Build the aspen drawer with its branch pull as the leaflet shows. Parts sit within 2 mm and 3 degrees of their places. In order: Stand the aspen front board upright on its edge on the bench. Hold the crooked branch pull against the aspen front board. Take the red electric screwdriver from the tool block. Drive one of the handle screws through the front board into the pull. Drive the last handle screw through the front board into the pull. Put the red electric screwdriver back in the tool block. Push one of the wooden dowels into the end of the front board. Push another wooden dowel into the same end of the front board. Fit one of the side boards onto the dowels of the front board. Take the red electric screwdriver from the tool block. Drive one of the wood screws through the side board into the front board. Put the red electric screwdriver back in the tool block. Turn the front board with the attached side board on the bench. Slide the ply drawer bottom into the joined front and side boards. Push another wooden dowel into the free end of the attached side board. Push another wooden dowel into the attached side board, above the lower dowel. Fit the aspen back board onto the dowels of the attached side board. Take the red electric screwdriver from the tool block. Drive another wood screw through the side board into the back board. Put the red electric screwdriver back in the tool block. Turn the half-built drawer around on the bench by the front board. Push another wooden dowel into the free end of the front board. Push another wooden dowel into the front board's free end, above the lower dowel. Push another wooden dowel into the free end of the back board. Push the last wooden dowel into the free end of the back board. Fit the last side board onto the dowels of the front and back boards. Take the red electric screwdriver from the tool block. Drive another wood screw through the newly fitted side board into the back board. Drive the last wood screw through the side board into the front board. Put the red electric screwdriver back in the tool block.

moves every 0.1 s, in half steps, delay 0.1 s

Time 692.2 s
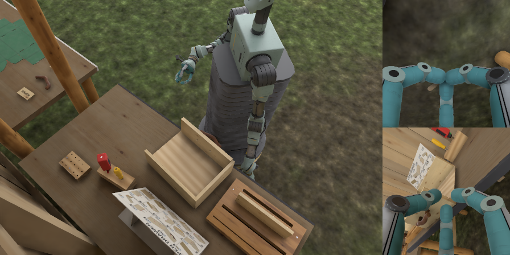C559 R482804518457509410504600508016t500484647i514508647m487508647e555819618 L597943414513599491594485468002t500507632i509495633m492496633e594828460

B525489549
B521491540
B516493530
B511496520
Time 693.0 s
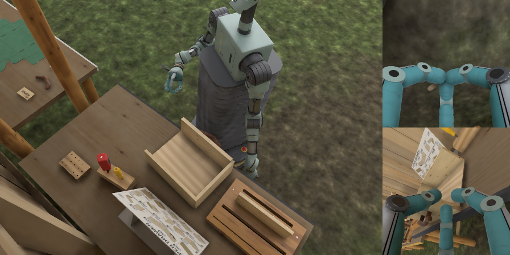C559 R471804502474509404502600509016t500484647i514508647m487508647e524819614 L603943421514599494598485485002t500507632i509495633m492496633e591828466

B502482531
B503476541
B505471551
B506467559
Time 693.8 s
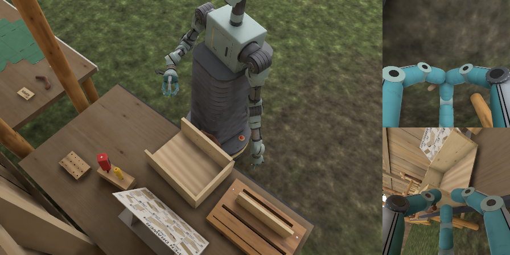C559 R469804495499509400500600509016t500484647i514508647m487508647e492819617 L617943450515599498598485510002t500507632i509495633m492496633e594828490

B509452586
B509450588
B509450589
B509450589
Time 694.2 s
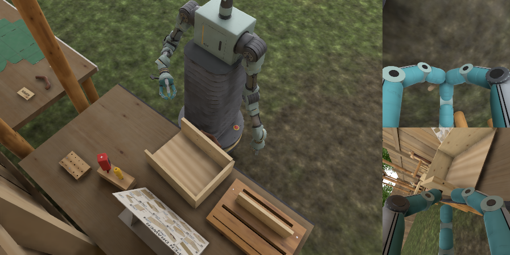C559 R468804489523509403498600509016t500484647i514508647m487508647e462819613 L623943480515599501593485533001t500507632i509495633m492496633e591828513

B509451588
B509452585
B508454580
B508457575
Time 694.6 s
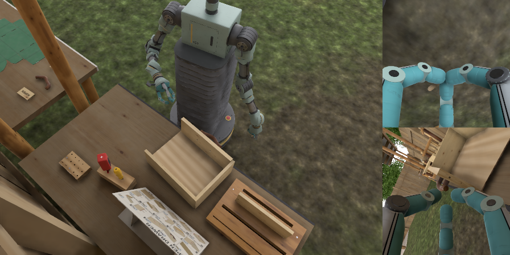C559 R469804483546509411496600508016t500484647i514508647m487508647e434819601 L622943511514599505582485555001t500507632i509495633m492496633e583828536

B507461570
B506465563
B504469556
B503474547
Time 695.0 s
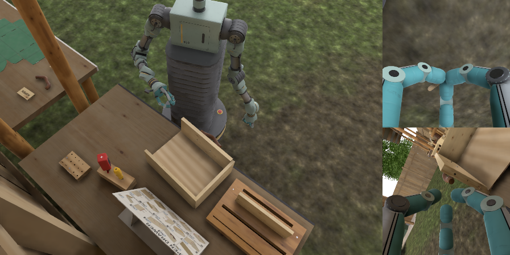C559 R471804477562509422494600507016t500484647i514508647m487508647e413819586 L615943535513599507570485570001t500507632i509495633m492496633e572828552

B503479538
B502484527
B501489517
B500495508
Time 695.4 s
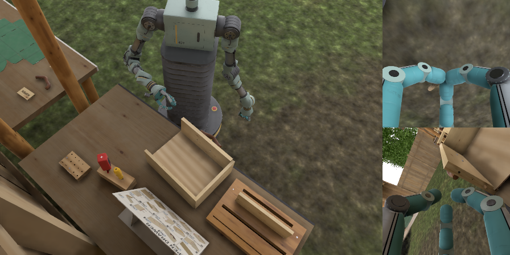C559 R473804475571509430494600506016t500484647i514508647m487508647e403819577 L609943548512599509562485577001t500507632i508495633m492496633e565828560

hold
hold
hold
hold
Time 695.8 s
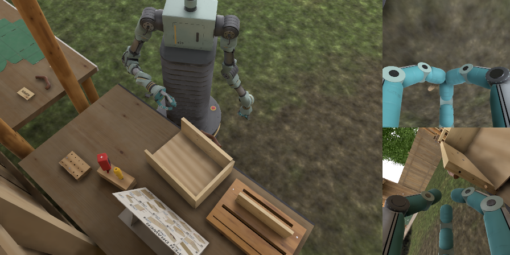C559 R473804475571509431493600506016t500484647i514508647m487508647e402819576 L609943550512599509561485578001t500507632i508495633m492496633e564828561

hold
hold
Le507498509
Le514496518
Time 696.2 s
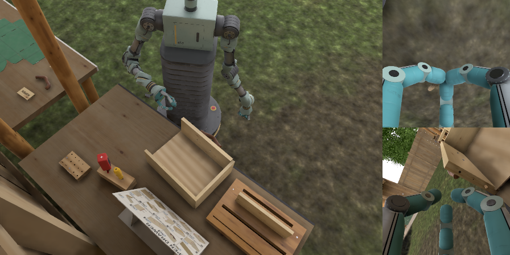C559 R473804474571509431493600506016t500484647i514508647m487508647e402819576 L609943550512599509561485578001t500507632i508495633m492496633e564828561

Le524494527
Le528492529
Le530492528
Le534490526
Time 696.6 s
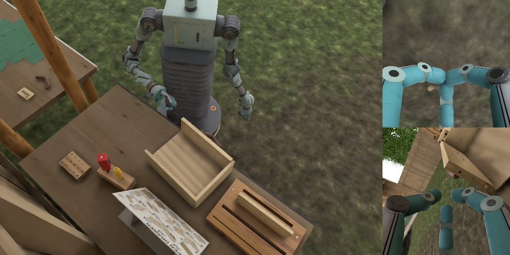C559 R473804474571509431493600506016t500484647i514508647m487508647e402819576 L609943550512599509561485578001t500507632i508495633m492496633e566827564

Le533490524
L500498500e537488519
Le537488517
Le538488515
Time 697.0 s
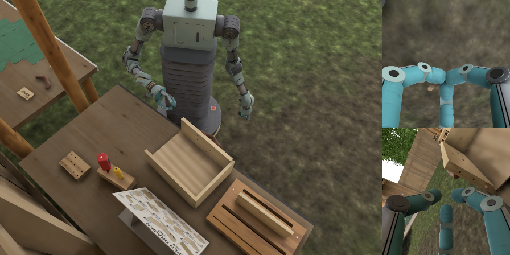C559 R473804474571509431493600506016t500484647i514508647m487508647e402819576 L609943550512599509561485578001t500507632i508495633m492496633e571826568

Le540488513
Le541486509
Le541486505
Le541486503
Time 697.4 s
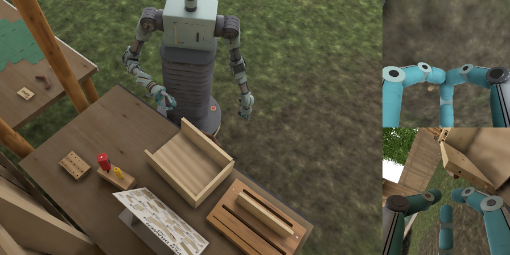C559 R473804474571509431493600506016t500484647i514508647m487508647e402819576 L609943550513599509561485578001t500507632i508495633m492496633e577824570

Le540486499
R497498494500504500500 L497492496498502502500e541484505
R493496481498510500500 L492482485495506505500e541480519
R488494455496520503500 L481464466489512509500e540474541
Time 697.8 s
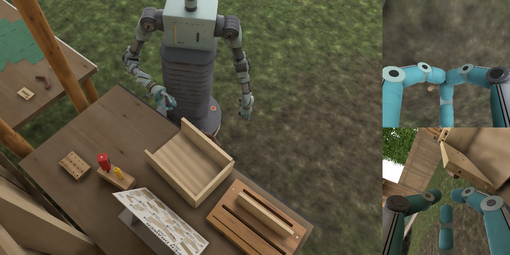C559 R473804474571509431493600506016t500484647i514508647m487508647e402819576 L609943550513599509561485578001t500507632i508495633m492496633e583822570

R480492426493530507500e610544476 L468440444481518513500e542468561
R472496397494538513500e656554456 L455418421474524518500e545460569
R470504379498538518500e681550432 L447402406470530520500
R475514370507532519500e669532407 L443392401469534522500
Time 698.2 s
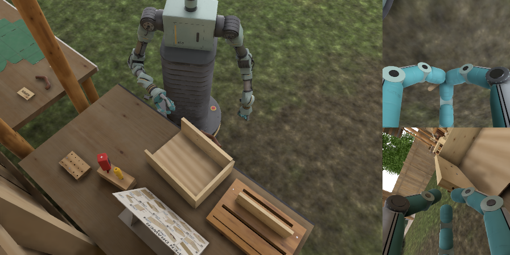C559 R471804465562509422491600505016t500484647i514508647m487508647e414824573 L605936543508600501567494574001t500507632i508495633m492496633e589818577

R487524373518520512500e635514390 L440388399469538522500
R501526385523510503500e588498388 L438384399469540522500
R512522406522502495500e554490400 L437382401471542522500
R517512427517500492500e524488420 L435380406473542522500
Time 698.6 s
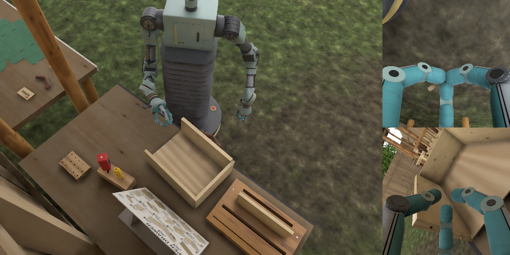C559 R468807446550517415485598511016t500484647i514508647m487508647e435828558 L597920527496599485579513560001t500507632i508495633m492496633e597811584

R519504447e508488440 L434380408475542521500
R521500459e500490456 L432378412475544521500
R522498465502500500500e497490464 L432378414476544519500
R518498471e498490468 L431376416478546519500
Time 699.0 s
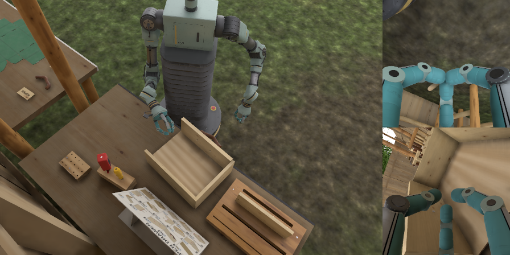C559 R470809435551522417488598519016t500484647i514508647m487508647e438826548 L587903512481595474587528540001t500507632i508495633m492496633e608804583

R513496476 L431374418480546517500
R510498485 L429372421480548515500
L430370424482548514500
L428370427481548513500e550458417
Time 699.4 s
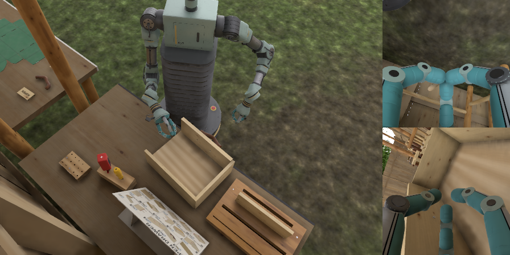C559 R473809431551523417488597519016t500484647i514508647m487508647e438825544 L576884499466589470591539515001t500507632i508495633m492496633e617797574

L428368429483546510500e543462412
R498498502 L426368431485546508500e534466407
L426366431487546506500e527468400
L425366433486546504500
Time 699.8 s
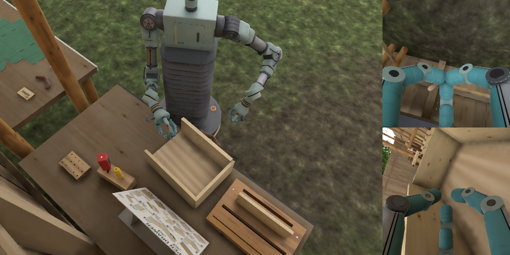C559 R474809431551522417488597519016t500484647i514508647m487508647e438825543 L565865488454585472589544489001t500507632i508495633m492496633e625791562

L423366433486544502500
L421368436488542500500
R498498502 L421368436488542498500
L419368434489540493500e475494370
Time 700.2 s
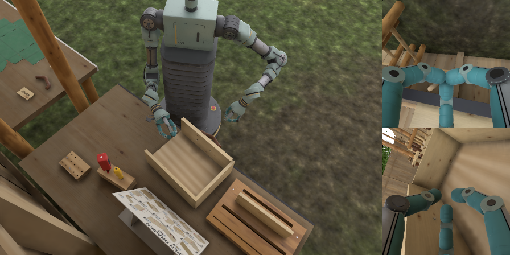C559 R474809430551522417488597519016t500484647i514508647m487508647e438825543 L554846478448582478583544466001t500507632i508495633m492496633e627787546

L419370434489538491500e462496362
L415370432489536489500e449494353
L412372431488534487500e437484345
L408374429488534485500e422474337
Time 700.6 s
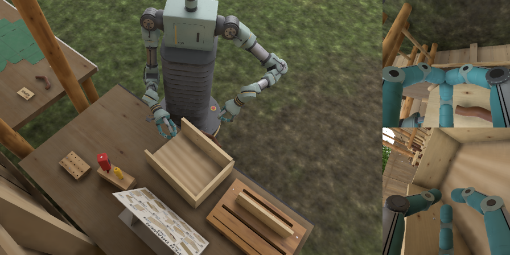C559 R474809430551522417488597519016t500484647i514508647m487508647e438825543 L542827468447583484576539448001t500507632i508495633m492496633e623786527

L406378428487532481500e410460332
L401382424489530477500e395448332
L397388421489528475500
L392398415488526471500
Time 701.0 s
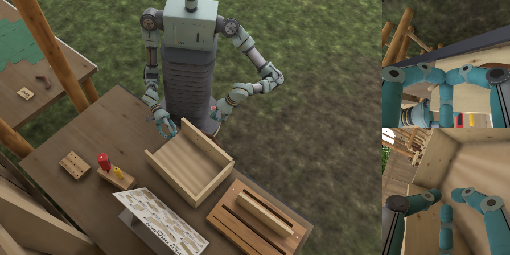C559 R474809430551522417488597519016t500484647i514508647m487508647e439825543 L528810457452587488569529433001t500507632i508495633m492496633e611782503

L386412412490522467500
L381432409489520463500
L375456405491518459500
L375484405490516457500
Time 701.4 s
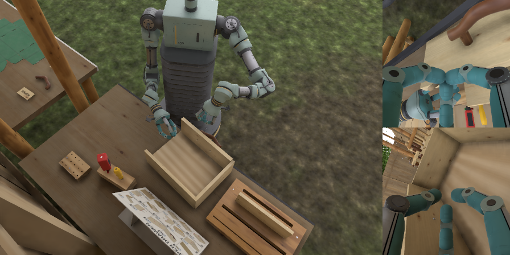C559 R474809430551522417488597519016t500484647i514508647m487508647e439825543 L512797444464593489563516424001t500507632i508495633m492496633e591770480

L377516407492514455500e300458435
L383546410492512455500
L392570415492510457500
L408578429493510463500
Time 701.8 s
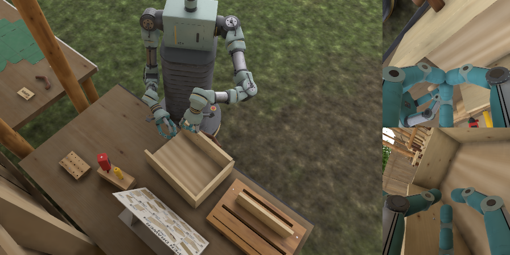C559 R473809430551522417488597519016t500484647i514508647m487508647e439825543 L495797429485598488558499419001t500507632i508495633m492496633e563761468

L431572447494506471500
L453556466495504478500
L475534481
hold
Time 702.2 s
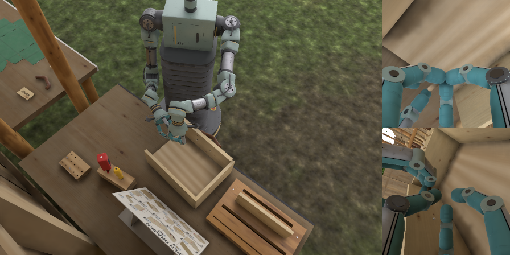C559 R473809430551522417488597519016t500484647i514508647m487508647e439825543 L483807419502599486554487417001t500507632i508495633m492496633e538761468

hold
hold
hold
L501498504
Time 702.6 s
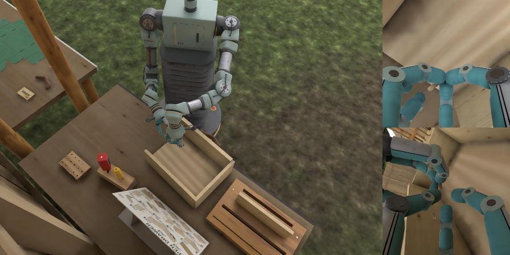C559 R473809431551522417488597519016t500484647i514508647m487508647e439825543 L481810418504599485553485416001t500507632i508495633m492496633e535762469

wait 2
R502496502 L503496506
hold
L503496506
hold
